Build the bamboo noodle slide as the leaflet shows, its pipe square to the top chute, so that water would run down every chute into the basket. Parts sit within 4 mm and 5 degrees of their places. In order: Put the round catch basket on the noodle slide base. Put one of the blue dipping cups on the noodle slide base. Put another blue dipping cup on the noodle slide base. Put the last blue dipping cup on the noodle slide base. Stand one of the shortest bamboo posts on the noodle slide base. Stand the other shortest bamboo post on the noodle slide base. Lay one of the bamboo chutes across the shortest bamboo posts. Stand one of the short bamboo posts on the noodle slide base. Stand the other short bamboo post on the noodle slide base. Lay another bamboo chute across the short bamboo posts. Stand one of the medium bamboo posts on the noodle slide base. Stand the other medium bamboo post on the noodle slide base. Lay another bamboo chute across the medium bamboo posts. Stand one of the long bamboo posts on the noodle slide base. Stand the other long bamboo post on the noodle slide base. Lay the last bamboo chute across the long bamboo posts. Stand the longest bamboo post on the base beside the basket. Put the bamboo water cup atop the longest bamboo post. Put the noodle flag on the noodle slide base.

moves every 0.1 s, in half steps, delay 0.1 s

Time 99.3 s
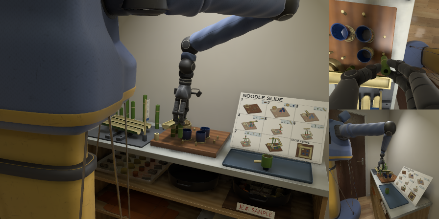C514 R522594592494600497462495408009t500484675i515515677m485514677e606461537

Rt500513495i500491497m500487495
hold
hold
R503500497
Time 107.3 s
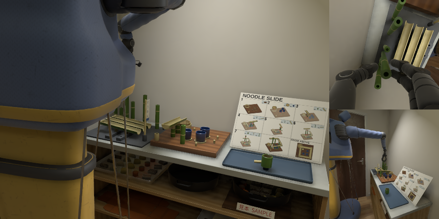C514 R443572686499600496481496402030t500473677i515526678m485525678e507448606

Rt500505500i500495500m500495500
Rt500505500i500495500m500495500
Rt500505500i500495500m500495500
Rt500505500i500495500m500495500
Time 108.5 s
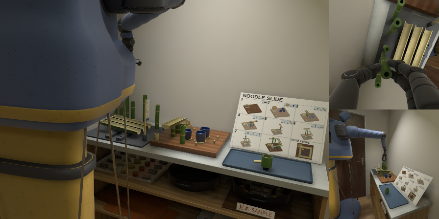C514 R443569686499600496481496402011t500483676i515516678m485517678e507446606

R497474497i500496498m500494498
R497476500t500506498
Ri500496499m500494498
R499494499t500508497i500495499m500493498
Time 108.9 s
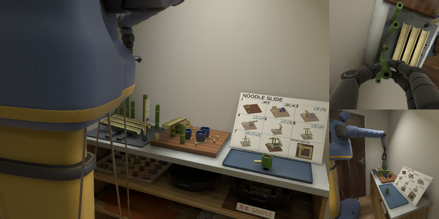C514 R443565686499600496481496402011t500483676i515516677m485517678e507444606

hold
Ri500494498m500492498
R497494497t500510496i500493497m500491497
R497482497t500517492i500487495m500485494
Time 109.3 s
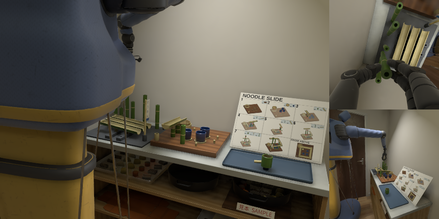C514 R443565686499600496481496402010t500483676i515515677m485516678e507444606

R497464497t500522489i500484493m500482492
R497436497e490462496
R497414497t500521490m500482492e483436492
R497398497e479420487
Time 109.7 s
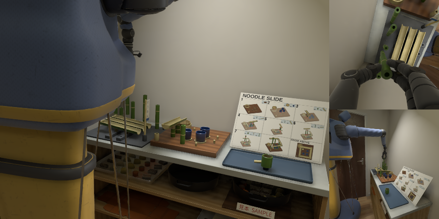C514 R443553686499600496481496402009t500484675i515515677m485516678e507434604

R497392497e480426486
R501390496500498500500e490442487
R511402489499492499500e506460486
R532434479499482499500e527470484
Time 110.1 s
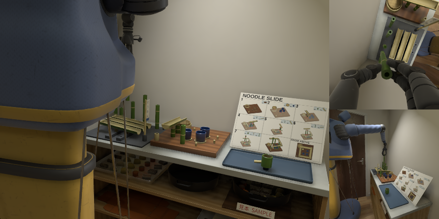C514 R445531685499600496483496401009t500484675i515515677m485516677e508420600

R551470469499472501500e545474483
R558502462499466501500e554486483
R556524463499466501500
R538554473497476500500
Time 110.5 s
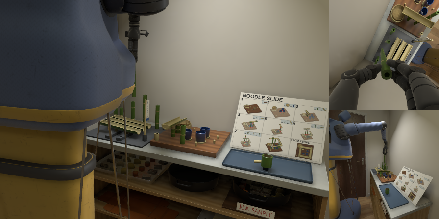C514 R457530678499600496506496400009t500484675i515515677m485516677e521415595

R517578486499488499500
R503590494t500516493i500488495m500486494
R499588496t500515494i500489496m500486495
R497582497t500518492i500487495m500484493
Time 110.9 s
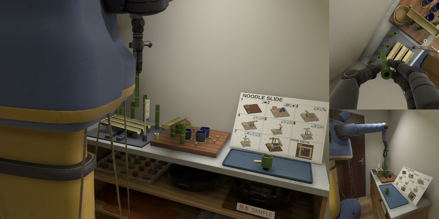C514 R459548677500600495512495401009t500484675i515515677m485516677e523425598

R499574496t500520491i500485494m500483493
R499558496t500522490m500482492
R497538497e492526509
R497520497t500521490i500484494
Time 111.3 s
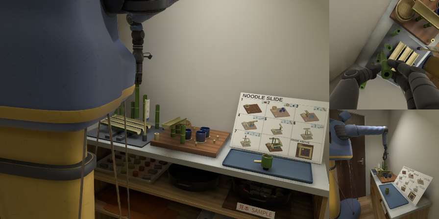C514 R460562676500600495511495401009t500484675i515515677m485516677e523433600

R497510497t500519492i500486495m500483493
R499506499t500518492i500487495m500484493
R499502499t500514494i500490496m500487495
hold
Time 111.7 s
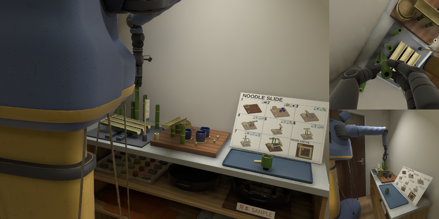C514 R460564676500600495511495401009t500484676i515515677m485516678e523435600

R496498499
hold
hold
R504500499
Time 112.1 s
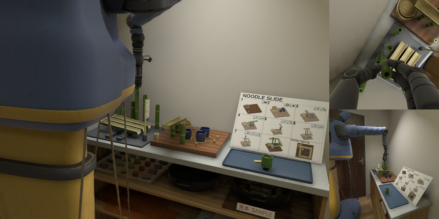C514 R459564676500600495511495401009t500484676i515515677m485516678e523435600

R510504501
R510504501
R507504501
R504502499
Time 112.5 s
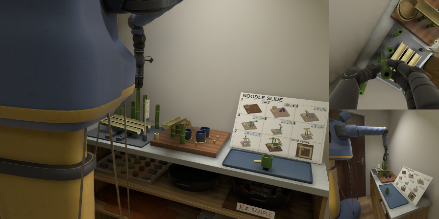C514 R462565677500600495511495401009t500484676i515515677m485516678e524436600

R501502499
R499502499
R499504499
R497506497
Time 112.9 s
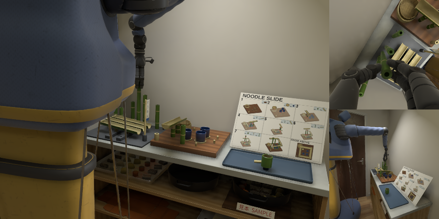C514 R462566677500600495511495401009t500484676i515515677m485516678e524436600

R497508497
R497512497
R499514499
R499516499
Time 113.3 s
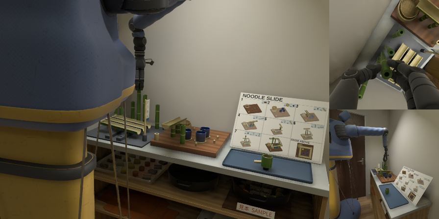C514 R462570677500600495511495401009t500484676i515515677m485516678e524438601

R499514499
R497508497
hold
hold
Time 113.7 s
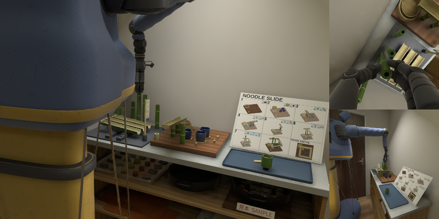C514 R462572677500600495511495401009t500484676i515515677m485516678e524440601

hold
Rt500507497i500495498m500493497
Rt500499500i500499500m500499500
Rt500499500i500501500m500501500
Rt500498500i500503500m500503500
Rt500497500i500504500m500504500
Rt500494500i500507500m500506500
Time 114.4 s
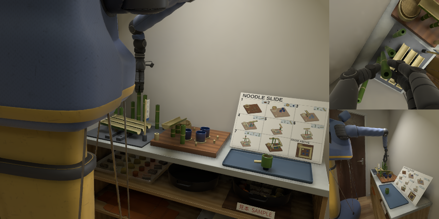C514 R462572677500600495511495401016t500480676i515518678m485519678e524440601

Rt500494500i500507500m500506500
Rm500504500
hold
hold
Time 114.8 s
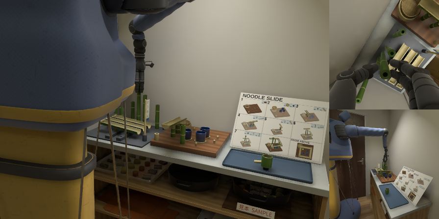C514 R462572677500600495511495401027t500474676i515524678m485524678e524440601

R496490499
R496474499
R496446499
R496420499
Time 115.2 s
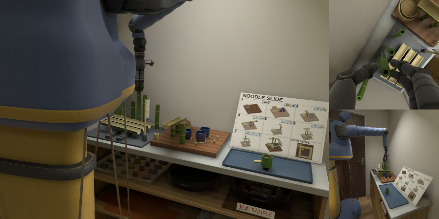C514 R462567677500600495511495401028t500474676i515525678m485524678e524437600

R479424507499502501500t500499500i500501500m500501500
R448456521497504503500
R425502533500508503500
R414536539500508503500e420546527
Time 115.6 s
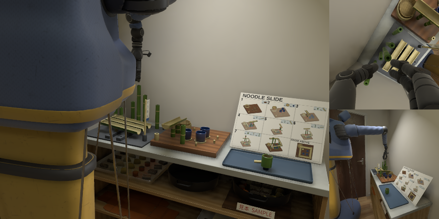C514 R453557681498600495508495400029t500474676i515525678m485525678e517434602

R417556539501508504500e415560529
R421562534501508504500e419568524
R438570526503508503500e434570519
R458580517503506503500
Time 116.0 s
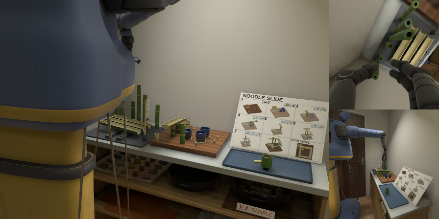C514 R437571689495600495503495400029t500473676i515526678m485525678e500446607

R479586507
R492588500
R499576499
R500556497
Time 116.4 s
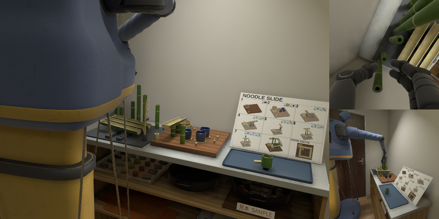C514 R434589691494600495501495400029t500473676i515526678m485525678e495460608

R500534497
R497518497
R497510497
R497506497
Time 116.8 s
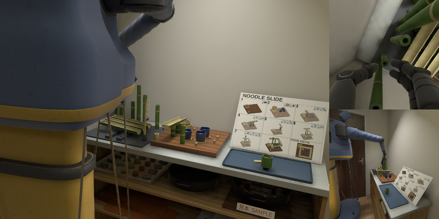C514 R434595690494600495502496400029t500473676i515526678m485525678e494464608

hold
hold
hold
R496512499
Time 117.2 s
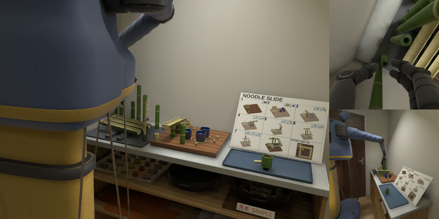C514 R434596690494600496501496400029t500473676i515526678m485525678e494464608

R494528497
R494542497
R499546499
R499538499
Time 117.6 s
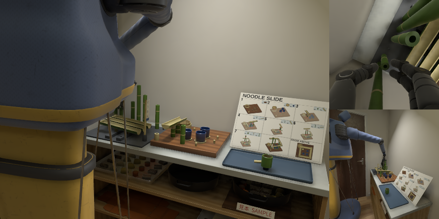C514 R434604691494600495501495400029t500473676i515526678m485525678e491470608

R499524499
hold
R499500496
hold
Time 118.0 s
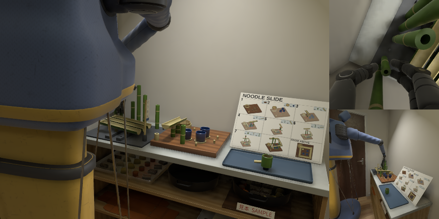C514 R434608691494600496501496400029t500473676i515526678m485525678e490473608

Rt500503500i500497500m500496500
Rt500509500i500491500m500495500
Rt500504500i500495500m500495500
Rt500504500i500496500m500495500
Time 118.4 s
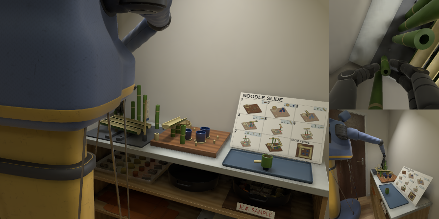C514 R434608690494600496501496400018t500479676i515520678m485521678e491473608

Rt500503500i500496500m500495500
Rt500503499i500498499m500498499
Rt500510497i500492498m500493498
Rt500516494i500488496m500489496
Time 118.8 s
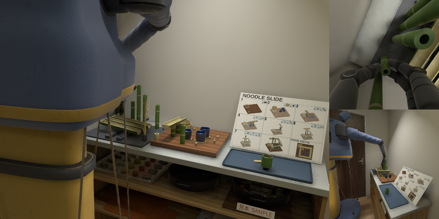C514 R434608690494600496501496400012t500482676i515517677m485517677e491473608

R499496499t500515494i500488496m500488496
R499490499i500488496
R499482499t500512495i500489496m500490496
R499474499t500511496i500490497m500491497
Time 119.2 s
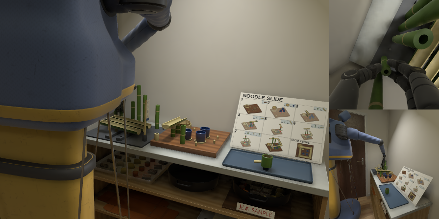C514 R434606691494600496501496400010t500484675i515516677m485516677e491472608

R499474496t500510496i500491497m500492497
R499476496t500509496m500493497
R499478499t500508497i500492497m500494498
R499484499i500493497
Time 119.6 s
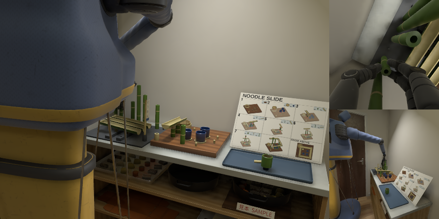C514 R434601691494600496501496400010t500483676i515516678m485516677e492468608

hold
Rt500507497i500493498
Rm500495498
R497494497t500510496i500492497m500493497
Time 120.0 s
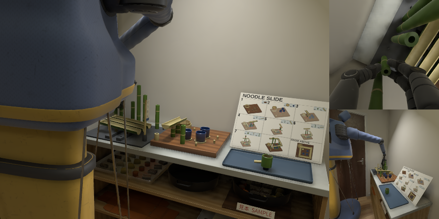C514 R434601691494600496501496400010t500483676i515516678m485516677e493468608

R497480497t500517492i500486494m500487495
R499460499t500521490i500482493m500484494
R499432499t500521490
R497410497m500484494e504444501
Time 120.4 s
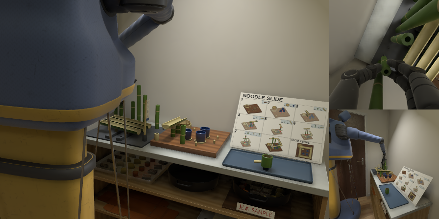C514 R434593691494600496501496400009t500484675i515516677m485515677e495463608

R497392497i500483493e504428499
R499390496e504434496
R506386491499496499500
R514396480499490499500
